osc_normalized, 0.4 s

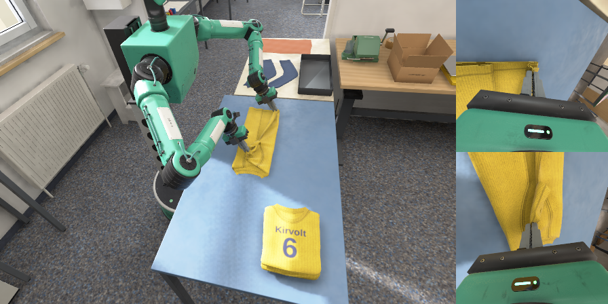R 438 -200 50, 49 -1 -87, 87 0 49, 2. L 543 147 33, 51 -1 -86, 86 -1 51, 3. Base. Camera 596 -1021 910, -20 66 -72, 97 21 -8

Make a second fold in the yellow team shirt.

[-0.007, -0.002, -0.094, 0.000, 0.000, 0.000, 0.97, -0.002, -0.001, -0.025, 0.000, 0.000, 0.000, 0.96, 0.000, 0.000, 0.000]
